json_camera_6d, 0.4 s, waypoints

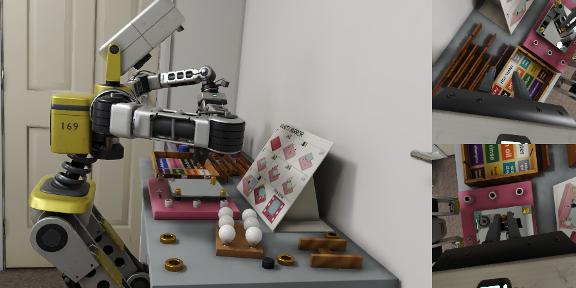R -56 58 1383, -21 77 61, 95 2 30, 15. L 2 -83 1654, 18 96 -23, -84 3 -55, 36. Base. Camera 430, 8 -98 -18
{"right": {"position": [-0.056, 0.058, 1.383], "rotation": [-0.224, -0.641, 0.734, 0.952, 0.016, 0.304], "gripper": 0.015}, "left": {"position": [0.002, -0.083, 1.654], "rotation": [0.517, -0.294, -0.804, -0.836, 0.028, -0.548], "gripper": 0.036}, "base": [0.000, 0.000, 0.000]}

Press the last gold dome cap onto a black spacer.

{"right": {"position": [-0.131, 0.067, 1.382], "rotation": [-0.332, -0.644, 0.690, 0.902, -0.003, 0.431], "gripper": 0.000}, "left": {"position": [0.002, -0.083, 1.654], "rotation": [0.517, -0.294, -0.804, -0.836, 0.029, -0.548], "gripper": 0.036}, "base": [0.000, 0.000, 0.000]}
